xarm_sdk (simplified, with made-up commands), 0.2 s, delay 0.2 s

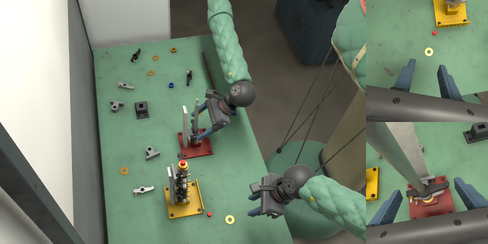R 649 -11 872, 72 -1 -70, -2 -100 0, 94. L 566 348 941, 40 -15 -90, -34 -94 1, 40. Base. Camera 856 728 1981, -12 -56 -82, -98 20 0
right.set_servo_cartesian([649.5, -11.3, 872.3, 179.9, -45.9, -0.9])
right.set_gripper_position(724)
left.set_servo_cartesian([565.8, 348.4, 940.8, 179.7, -25.3, -20.0])
left.set_gripper_position(308)
base.move(0.0, 0.0, 0.0)

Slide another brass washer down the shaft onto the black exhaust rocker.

right.set_servo_cartesian([620.8, -49.3, 854.9, 179.7, -45.8, 12.5])
right.set_gripper_position(414)
left.set_servo_cartesian([565.5, 348.8, 940.8, 179.6, -25.3, -20.0])
base.move(0.0, -0.1, 0.0)
